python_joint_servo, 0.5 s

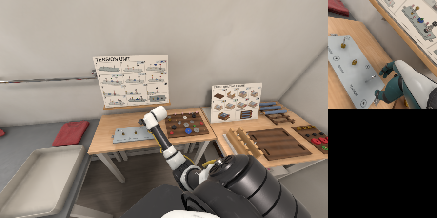R joints 16 8 101 4 -79 7, 522 -282 873, 0 1 -100, 99 -11 0, 42, tips 15 18 124, 24 76 125, 7 75 125, -10 40 66, -21 39 59. Torso joints 375. Base. Head -37 41. Camera 69 -53 1483, 59 -45 -67, -60 -80 1
arm.servo_j([0.287, 0.141, 1.763, 0.072, -1.384, 0.127])
arm.gripper.move(0.042)
arm.move_thumb(0.015, 0.018, 0.124)
arm.move_index(0.024, 0.076, 0.125)
arm.move_middle(0.007, 0.075, 0.125)
arm.move_ring(-0.010, 0.040, 0.066)
arm.move_little(-0.021, 0.039, 0.059)
torso.move(0.375)
base.move(0.000, 0.000, 0.000)
head.move(-0.642, 0.719)

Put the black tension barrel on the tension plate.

arm.servo_j([0.062, 0.526, 1.861, 0.305, -1.262, 0.394])
arm.move_little(-0.021, 0.039, 0.058)
base.move(0.000, 0.000, 0.001)
